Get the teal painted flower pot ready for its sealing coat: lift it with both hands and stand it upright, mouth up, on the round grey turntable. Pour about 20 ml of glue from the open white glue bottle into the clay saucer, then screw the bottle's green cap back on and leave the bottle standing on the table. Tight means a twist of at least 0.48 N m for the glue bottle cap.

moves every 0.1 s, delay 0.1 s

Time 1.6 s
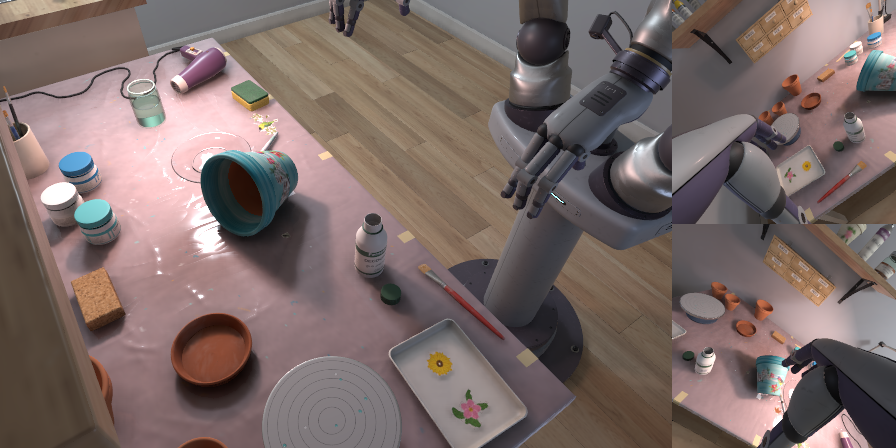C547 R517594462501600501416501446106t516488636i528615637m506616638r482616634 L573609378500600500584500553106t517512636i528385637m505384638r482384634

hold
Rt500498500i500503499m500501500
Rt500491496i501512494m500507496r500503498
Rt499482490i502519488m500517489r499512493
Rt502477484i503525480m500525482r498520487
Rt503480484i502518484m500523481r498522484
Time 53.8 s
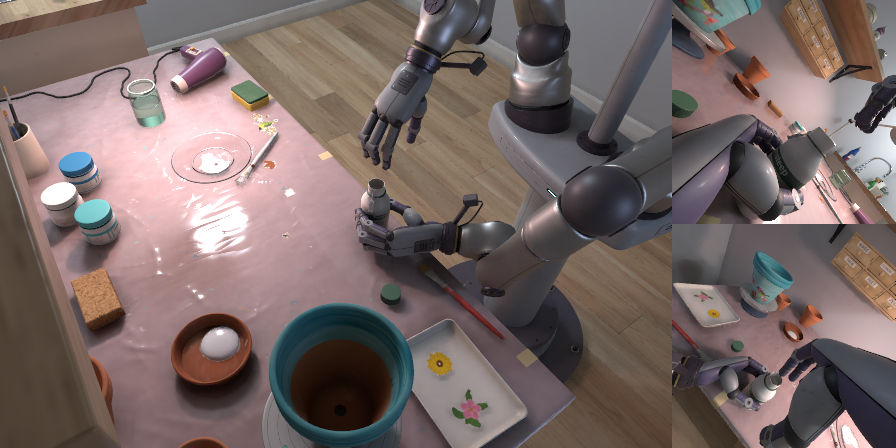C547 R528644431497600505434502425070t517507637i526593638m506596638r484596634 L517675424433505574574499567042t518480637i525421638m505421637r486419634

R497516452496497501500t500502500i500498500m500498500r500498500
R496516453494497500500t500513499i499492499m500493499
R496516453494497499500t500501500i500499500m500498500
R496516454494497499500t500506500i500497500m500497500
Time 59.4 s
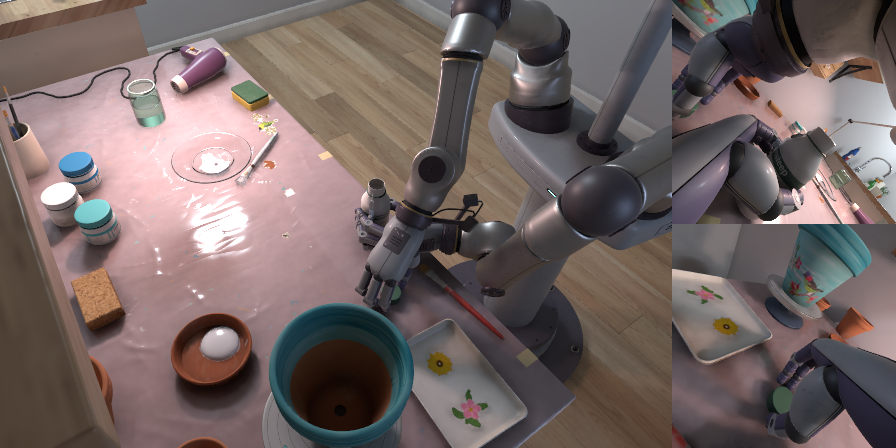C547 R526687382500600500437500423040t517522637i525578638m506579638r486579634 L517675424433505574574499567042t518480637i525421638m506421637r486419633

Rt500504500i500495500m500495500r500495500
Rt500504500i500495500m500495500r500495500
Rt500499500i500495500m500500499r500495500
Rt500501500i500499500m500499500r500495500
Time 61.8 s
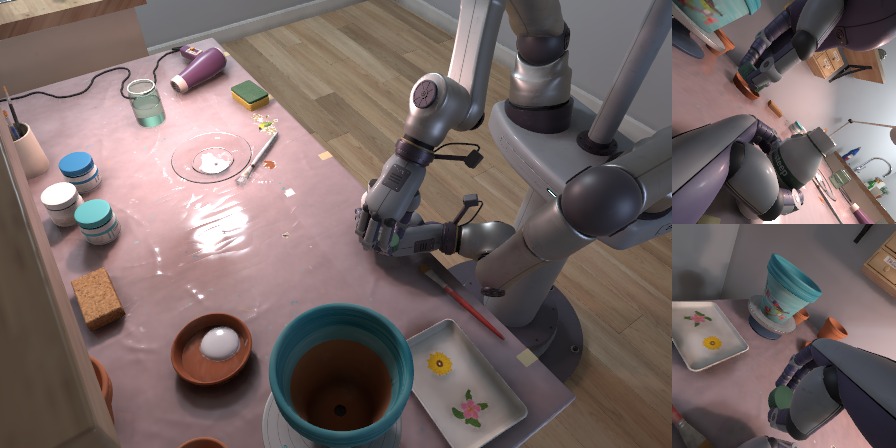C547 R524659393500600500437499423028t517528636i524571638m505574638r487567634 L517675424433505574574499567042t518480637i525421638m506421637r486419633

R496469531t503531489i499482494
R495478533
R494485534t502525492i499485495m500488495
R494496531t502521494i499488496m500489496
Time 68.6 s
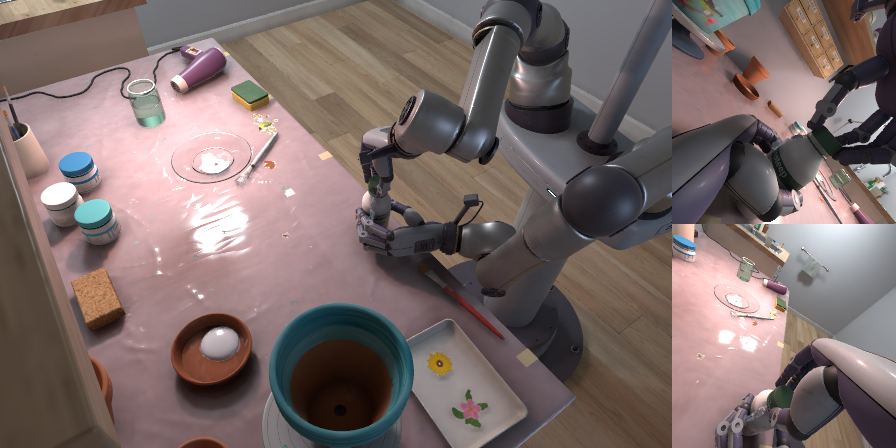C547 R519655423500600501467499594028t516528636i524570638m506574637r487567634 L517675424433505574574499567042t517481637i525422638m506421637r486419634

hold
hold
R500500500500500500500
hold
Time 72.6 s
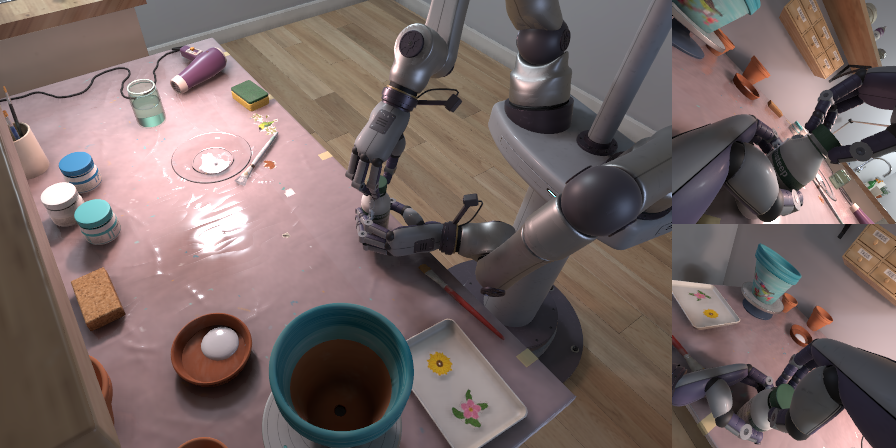C547 R520656423500600500438500422029t517528636i524572638m505575638r487569634 L517675424433505574574499567043t517481637i525422638m505421637r486419633

R500499500500504500500t502522494i499487496m500492497
R500500500500521500500t502523494i499486496m500490497r500499500
R499500499500537500500
R498500498500545500500t502524493i499485496
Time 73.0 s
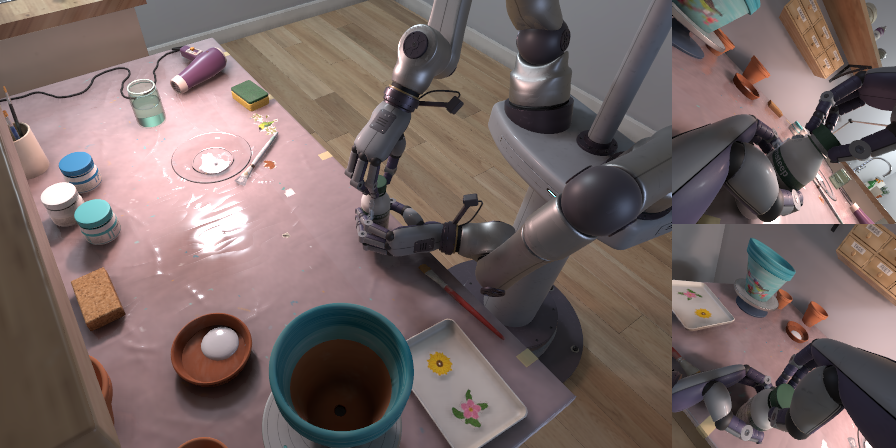C547 R520656423500600500428500431029t517529636i524572638m506575638r487569634 L517675424433505574574499567042t517481637i525422638m505421637r486419633

R498500499500547500500t503527491i499483494m500488496
R499500499500547500500t503531490i499481494
R498500500500547500500t503532488i498481493m500487495
R498500500501547500500
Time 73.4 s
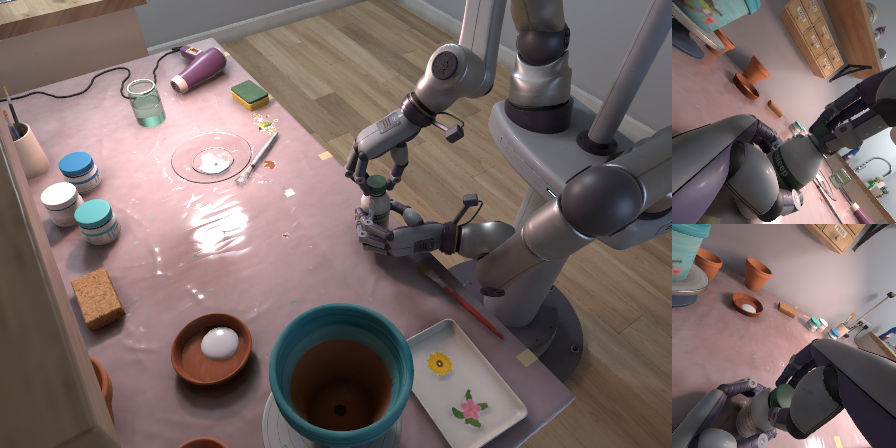C547 R519656422501600499400501492028t517529637i524572638m506575638r487568634 L517675424433505574574499567042t517480637i525422638m506421637r486419633

R499500500501547500500
R499500501501547500500
R499500501501548500500
R499501501501548500500
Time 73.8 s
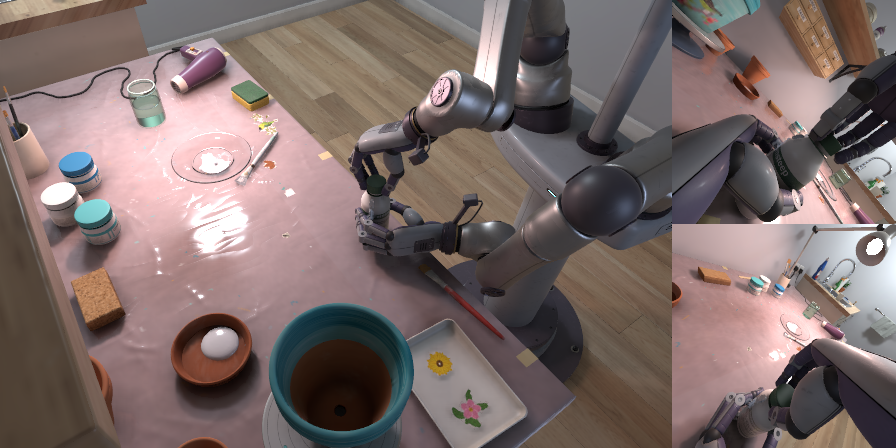C547 R519656423500600499419501559028t517529636i524572638m505575638r487568634 L517675424433505574574499567042t517480637i525422638m505421637r486419633

R500501502500544500500
R501500501500526500500
R500500500501509499500
Rt503529490i499483494
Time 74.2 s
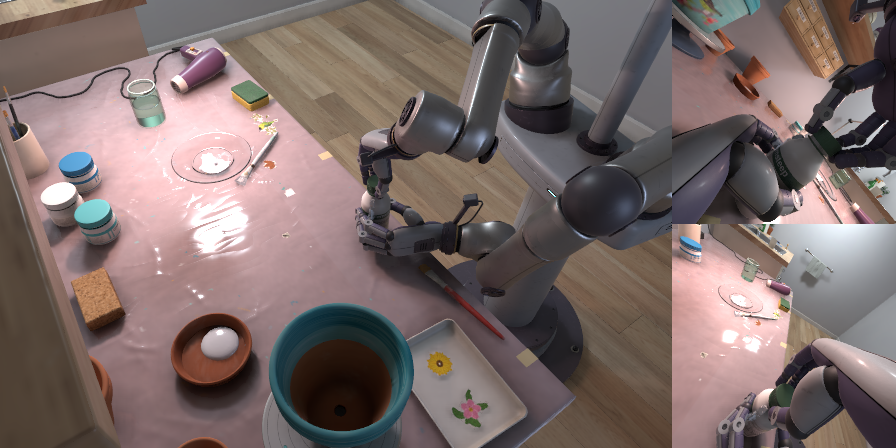C547 R519657423500600500466500594028t517529636i524572638m506575638r487568634 L517675424433505574574499567042t517480637i525422638m505421637r486419633

R500500501500500500500t502522494i499487496m500490497
hold
R500500500
Rt502523493
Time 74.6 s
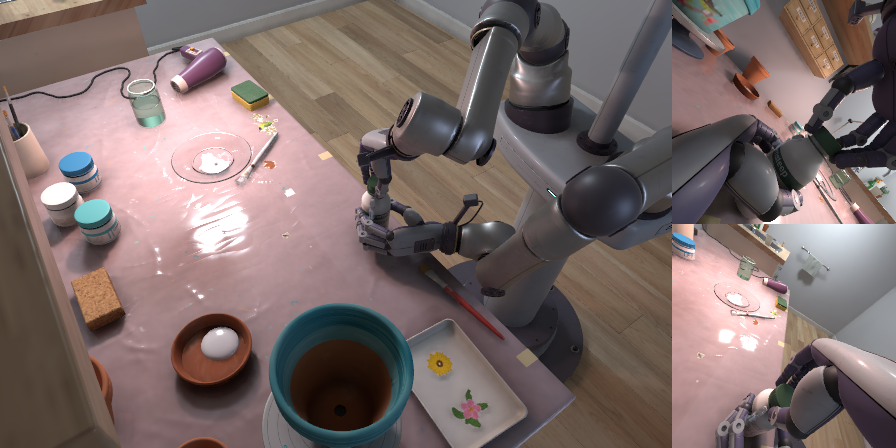C547 R519657423500600500467500594028t517528637i524572638m505575638r487568634 L517675424433505574574499567042t517480637i525422638m505421637r486419633

hold
hold
Rt501515496i499491498m500494498
R500500500500499500500t500504499i500498499m500498499
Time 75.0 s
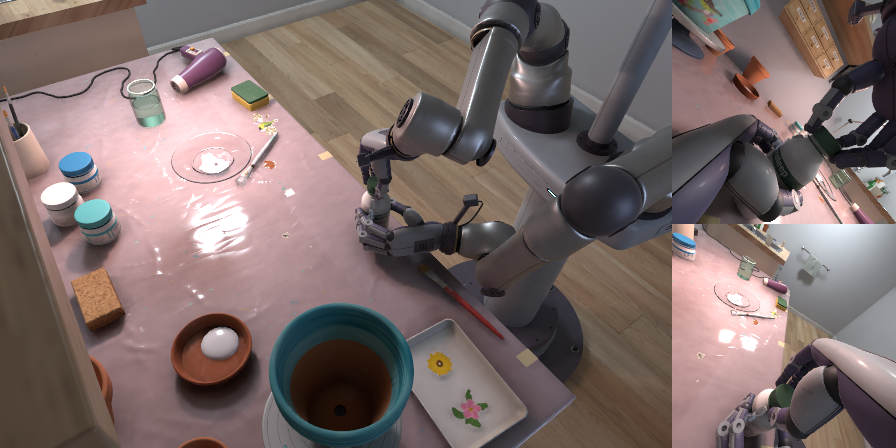C547 R519657423500600500467500594028t517528637i524572638m506575638r487568634 L517675424433505574574499567042t517480637i525422638m505421637r486419633

Rt500499500i500501500m500501500r500501500
Rt500499500i500501500m500502500r500502500
R501500500t500499500i500502500m500502500r500503500
R502500501500496500500t500498500i500502500m500503500r500503500
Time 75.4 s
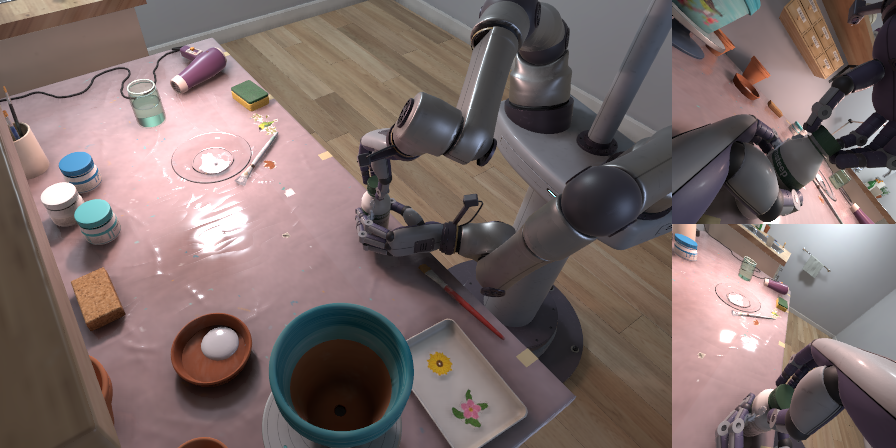C547 R519657423500600500466500594032t517526637i524573638m505576638r487569634 L517675424433505574574499567042t517480637i525422638m505421637r486419633

R502500500500479500500t500494500i501508500m500506500r499509500
R501499499500462500500t499492500i501510500m500507500r499514500
R501498499500455500500i501508500r499511500
R501499500499453500500t500498500r499507500
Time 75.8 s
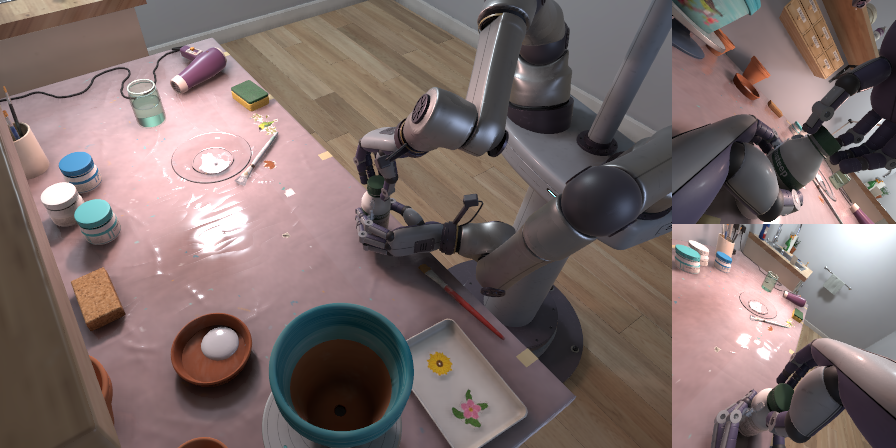C547 R519657423500600501440500580044t516521637i525580638m505582638r486577634 L517675424433505574574499567042t517480637i525422638m506421637r486419633

R501499500499453500500
R501499500500453500500
R501499499500453500500
R500499500499453500500
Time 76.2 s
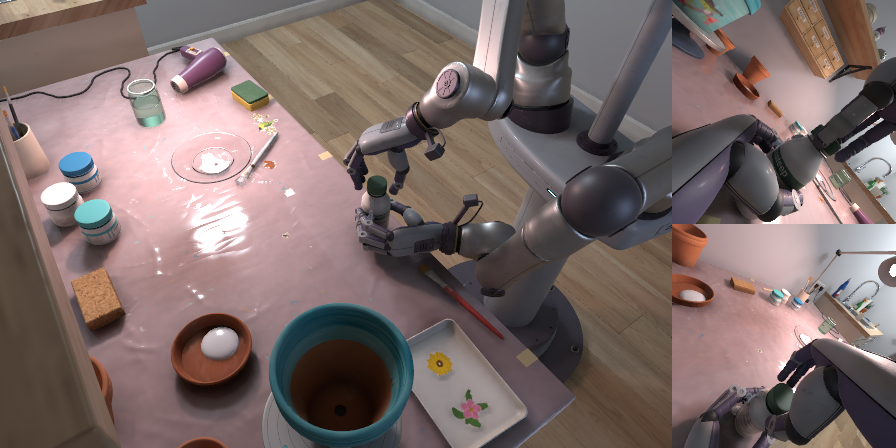C547 R519656423500600501402500522049t516519637i525584638m506584638r485584634 L517675424433505574574499567042t517480637i525422638m506421637r486419633

R500499501499453500500
R501500501499453500500t500504500i500497500m500496500r500497500
R501500500499453499500t500506500i500495500m500494500r500495500
R500499501500456499500t500506500i499495500r500495500
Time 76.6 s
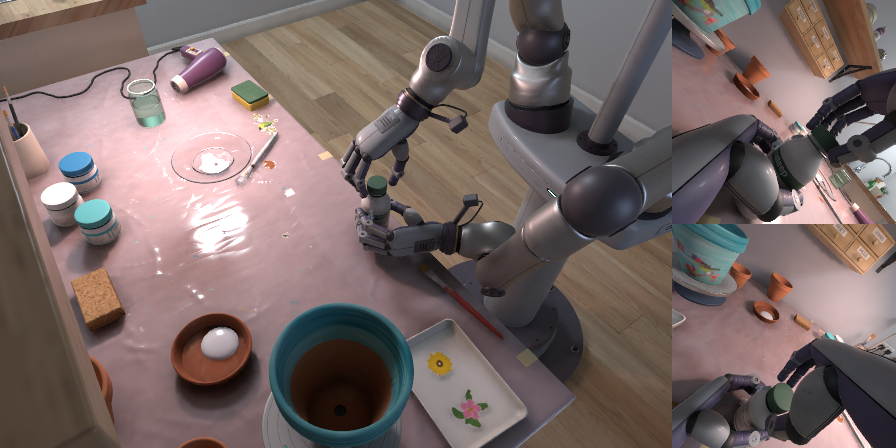C547 R520656423500600501412500453048t516519637i525584638m506584638r485584634 L517675424433505574574499567042t517480637i525422638m506421637r486419633

R498498501499473500500t500505500i499495500m500494500r500494500
Rt500504500i499495500m500494500r500494500
Rt500504500i499495500m500494500r500494500
Rt500504500i499495500m500499500r501494500
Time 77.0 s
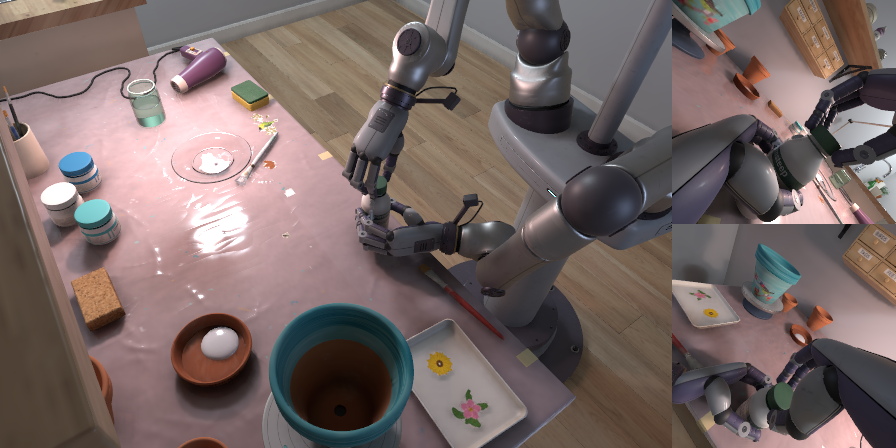C547 R520656423500600500438500421034t517526637i525577638m505576638r486577634 L517675424433505574574499567042t517480637i525422638m506421637r486419633

R500500500500501500500t500501500i500499500m500498499r501494500
Rt501513497i499493498m500495498
Rt502525492i499486495m500491496
Ri499486496m500491497
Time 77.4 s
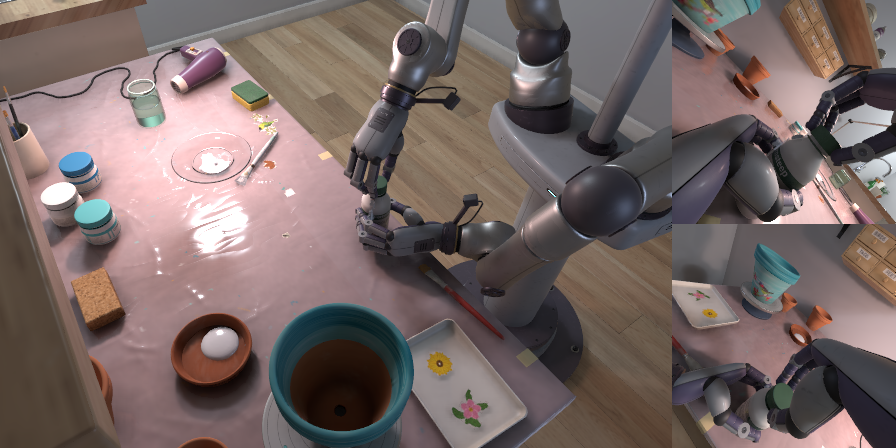C547 R520656423500600500438500422032t516527637i525575638m505575638r487569634 L517675424433505574574499567042t517480637i525422638m505421637r486419633

Ri499485496m500490497r500499500
hold
hold
R500500500500520500500
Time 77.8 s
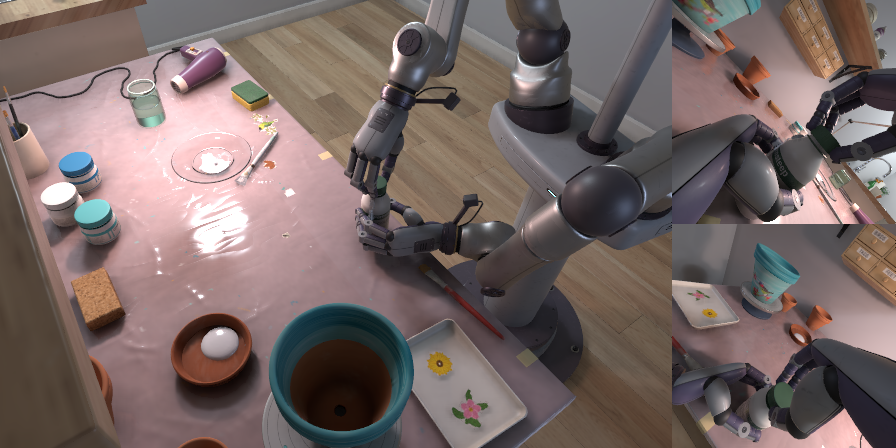C547 R520656423500600500438500422029t516529636i525574638m506575638r487568634 L517675424433505574574499567042t517480637i525422638m505421637r486419633

R499500499500539500500
R500500498500546500500t503524493m500489496
R500500499500547500500t504528491i499483495m500488496
R500500500500547500500t504531489i498481494m500487495
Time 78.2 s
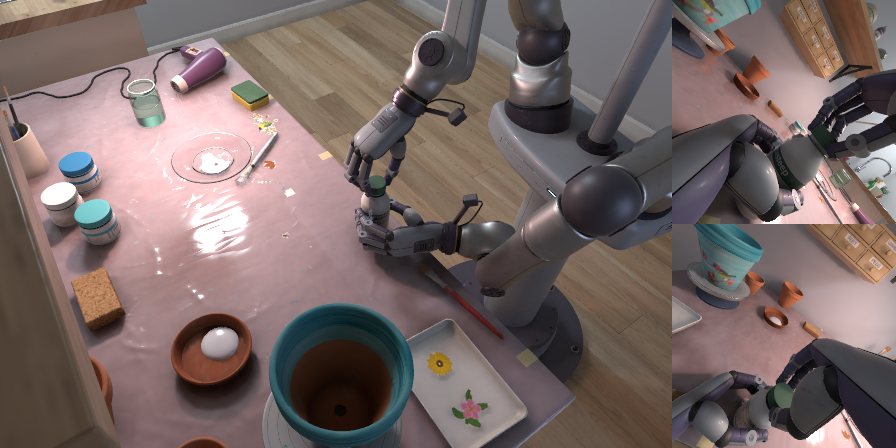C547 R519656423501600500409501458029t516529636i525574638m505574638r487568634 L517675424433505574574499567042t518480637i525422638m506421637r486420633

R500500500500548500500t504533488i498480493
R500500500501548500500
R500500500501547500500
R500500500501547500500
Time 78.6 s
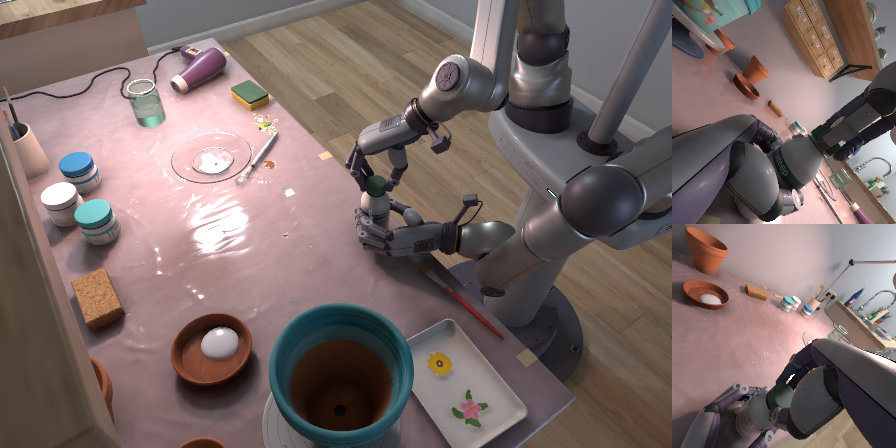C547 R519656423501600499404501527028t516529636i524574638m505574638r487568634 L517675424433505574574499567042t518480637i525422638m505421637r486420633

R500500500501547500500
R501501500501548500500
R501501500501544500500
R501500501501527499500t511532488i499482494m500485494
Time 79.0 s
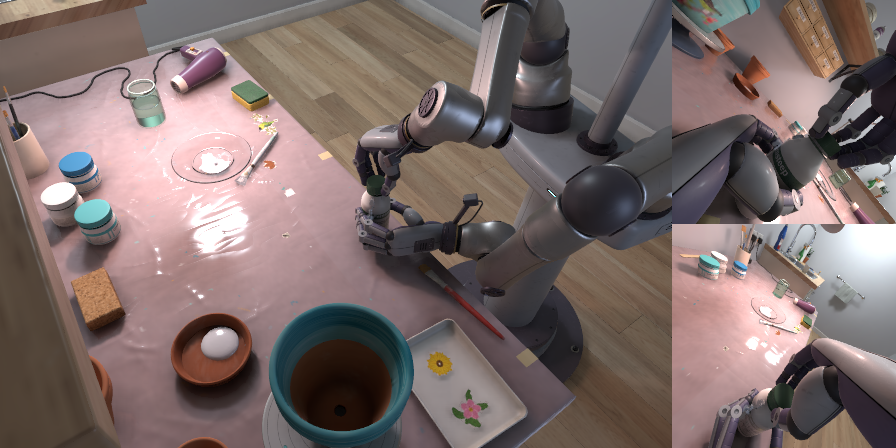C547 R519656423500600499445500584028t511529636i524573638m505575639r487568634 L517675424433505574574499567042t517480637i525422638m506421637r486419633

R501500501
R500500500500500500500t517532489 L500500500500500500500
hold
Rt518533488
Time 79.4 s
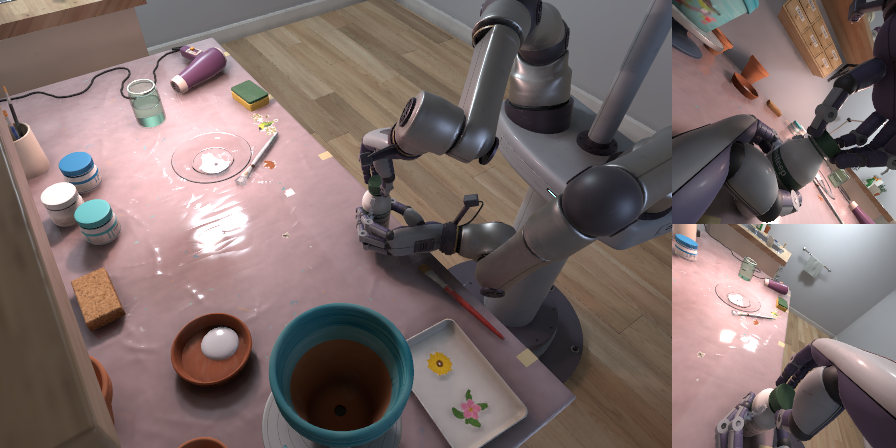C547 R519656423500600500465500594028t508530636i524572637m505576639r487568634 L517675424434505575575500566042t516480636i525422638m506421637r486419634

hold
hold
hold
R500500501500502500500t518534487
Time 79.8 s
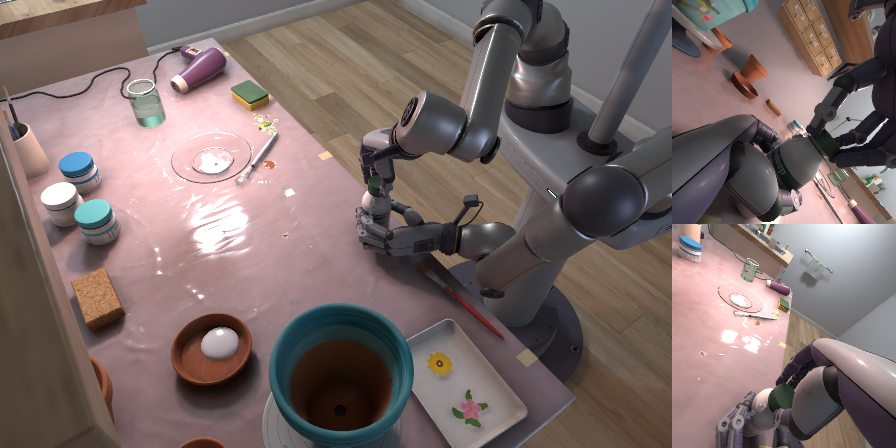C547 R519656423500600500464500593028t510529636i524572637m506575638r487568634 L517675425435505576576499565041t516480636i525422638m506421637r486419634

R500500501500505500500
R500500501500509500500
R499500501500510500500
R499501502500510500500t511533488i498480494m500487495
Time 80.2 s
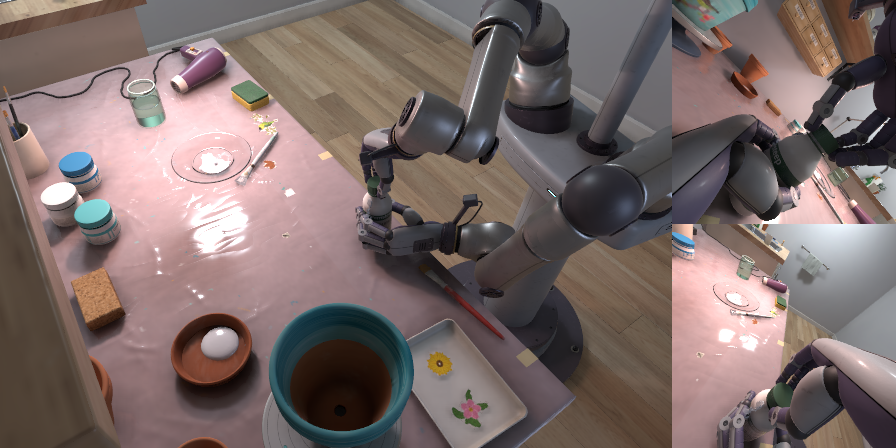C547 R519656423500600500469500595028t517529636i524573638m506574638r487568634 L517675425435505575576499566034t517474635i525423638m506425636r486421633

R499501502501507500500
hold
hold
hold
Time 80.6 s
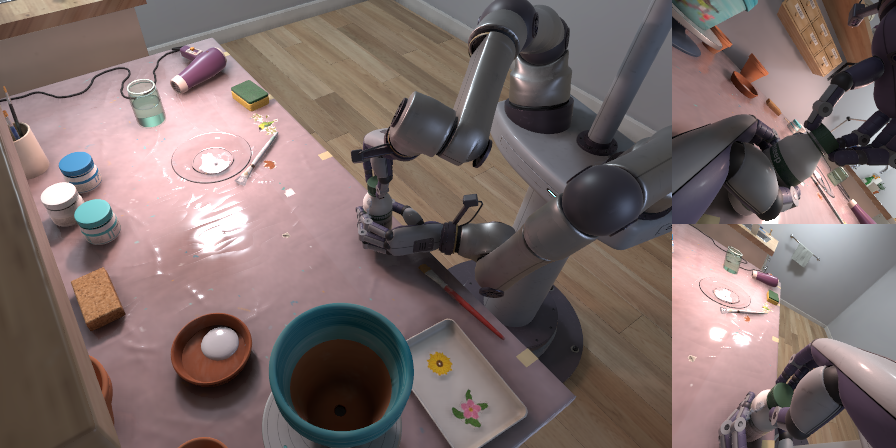C547 R519656423501600500477501597028t516529636i524573638m505574638r487568634 L517675425435505576576499565034t517474635i525423638m506425636r486421633

hold
hold
R500500500500500500500
hold
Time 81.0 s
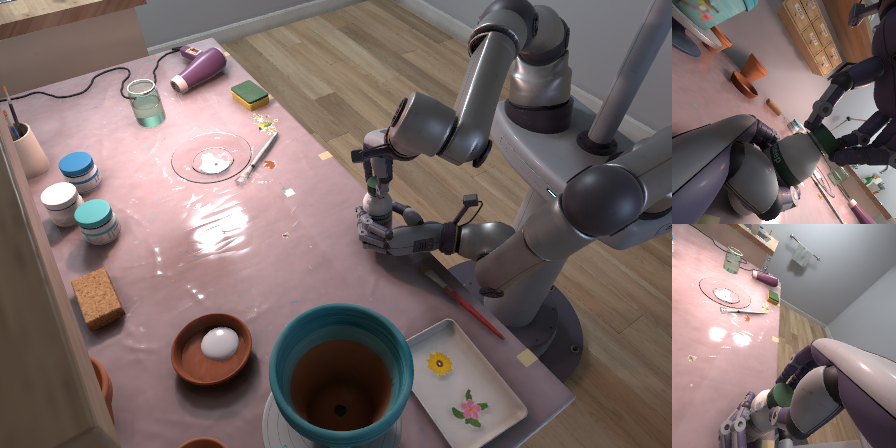C547 R519656423501600499477501597028t516529636i524573638m505574638r487568634 L517675425435505576576499565034t517474635i525423638m505425636r486421633

hold
hold
R500500500500500500500
hold
